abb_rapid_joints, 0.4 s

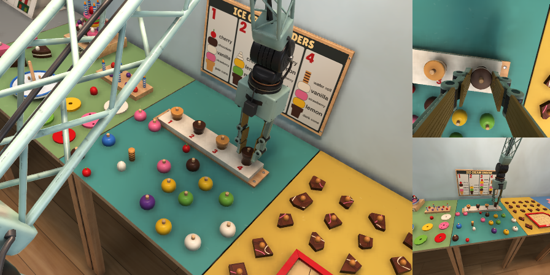R joints -7 57 98 0 25 7, 828 96 83, -1 0 -100, 0 -100 0, 41. Torso joints 224. Camera 62 -288 883, 60 43 -67, 64 -76 9
MoveAbsJ [-6.9,56.8,98.5,0.2,25.0,6.6], vmax, fine, tool0;
g_MoveTo 40.9;
Set_torso [223.8];

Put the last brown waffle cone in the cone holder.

MoveAbsJ [-6.9,58.1,98.3,0.2,23.8,6.6], vmax, fine, tool0;
g_MoveTo 32.2;
